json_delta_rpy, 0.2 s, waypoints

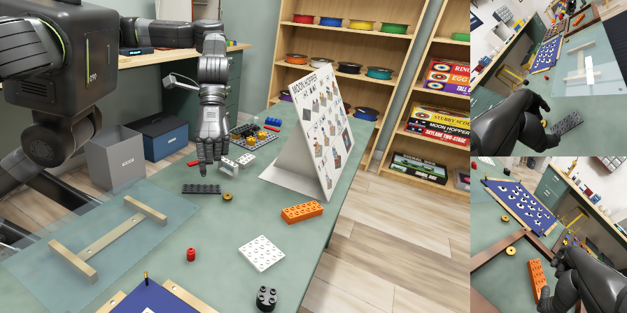R 76 -732 816, 0 -1 -100, 94 -35 0, 25, tips 16 19 106, 16 75 107, 6 43 74, -10 40 66, -21 39 60. L 427 -203 836, 0 -1 -100, -10 99 -1, 29, tips 15 -16 125, 15 -77 126, 7 -44 74, -10 -40 66, -22 -39 59. Base. Camera 492 -760 1173, 1 87 -49, 100 3 8

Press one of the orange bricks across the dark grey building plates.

{"right": {"position": {"x": 0.1, "y": 0.3, "z": 0.4}, "grip": 0.25, "thumb": {"thumb_x": 0.0, "thumb_y": -0.1, "thumb_z": 0.1}, "index": {"index_x": 0.0, "index_y": 0.1, "index_z": 0.0}, "middle": {"middle_x": 0.0, "middle_y": 0.7, "middle_z": -0.7}, "ring": {"ring_x": -0.1, "ring_y": 0.4, "ring_z": -0.3}, "little": {"little_x": 0.3, "little_y": -0.1, "little_z": 0.1}}, "left": {"position": {"x": 0.4, "y": -0.2, "z": 0.7}, "rotation": {"roll": 0.3, "pitch": 0.7, "yaw": -0.1}, "thumb": {"thumb_x": 0.1, "thumb_y": 0.0, "thumb_z": 0.0}, "index": {"index_x": -0.3, "index_y": -0.5, "index_z": 0.1}, "middle": {"middle_x": 0.0, "middle_y": 0.0, "middle_z": 0.1}, "ring": {"ring_x": -0.1, "ring_y": -0.2, "ring_z": -0.7}, "little": {"little_x": 0.3, "little_y": 0.0, "little_z": 0.0}}, "base": {"forward": -0.2, "left": -0.4, "turn_left": 0.0}}
